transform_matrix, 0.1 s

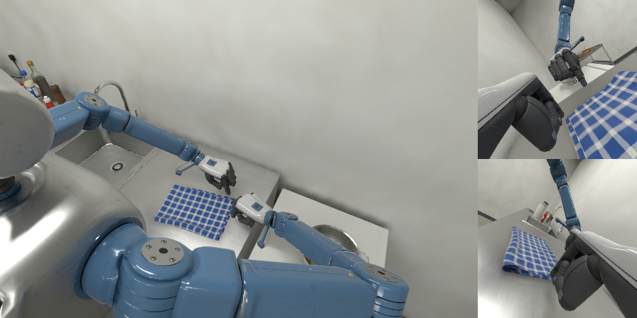R 575 -163 116, 8 49 -87, 27 83 50, 0, tips 30 62 114, 25 67 177, 9 62 106, -14 57 94, -31 55 85. L 679 -72 113, -1 -50 -87, 0 87 -50, 0, tips 30 -63 114, 24 -68 177, 9 -62 105, -15 -58 94, -31 -55 85. Camera -10 -437 1149, 63 29 -72, 45 -89 3
right matrix: -0.960 0.267 0.079 0.575 0.270 0.826 0.494 -0.163 0.067 0.496 -0.866 0.116; gripper: 0.000; thumb: 0.030 0.062 0.114; index: 0.025 0.067 0.177; middle: 0.009 0.062 0.106; ring: -0.014 0.057 0.094; little: -0.031 0.055 0.085
left matrix: -1.000 -0.004 -0.010 0.679 0.001 0.865 -0.501 -0.072 0.011 -0.501 -0.865 0.113; gripper: 0.000; thumb: 0.030 -0.063 0.114; index: 0.024 -0.068 0.177; middle: 0.009 -0.062 0.105; ring: -0.015 -0.058 0.094; little: -0.031 -0.055 0.085

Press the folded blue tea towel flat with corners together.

right matrix: -0.903 0.418 0.096 0.570 0.412 0.785 0.462 -0.162 0.118 0.457 -0.882 0.115; thumb: 0.030 0.063 0.114; index: 0.024 0.067 0.177; middle: 0.009 0.061 0.106
left matrix: -1.000 -0.006 -0.008 0.676 -0.001 0.866 -0.500 -0.078 0.010 -0.500 -0.866 0.112; thumb: 0.031 -0.063 0.114; little: -0.031 -0.055 0.084
